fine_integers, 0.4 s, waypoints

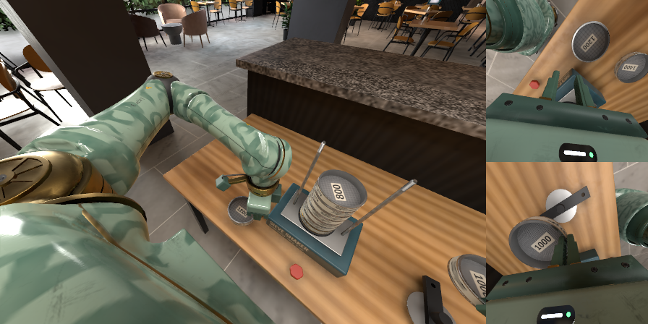R 441 -289 185, 1 0 -100, -99 16 -1, 4. L 339 147 157, 0 -1 -100, 87 49 0, 30. Base. Camera 159 50 575, 51 43 -74, 64 -77 0
44095,-28876,18491,-20334,23899,-134,412,33860,14679,15738,15839,27058,-131,2973,0,0,0

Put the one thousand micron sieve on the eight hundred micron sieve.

36789,-20269,24131,-21273,23116,24,27,32132,19087,8582,13210,28432,-75,2973,2,8,1
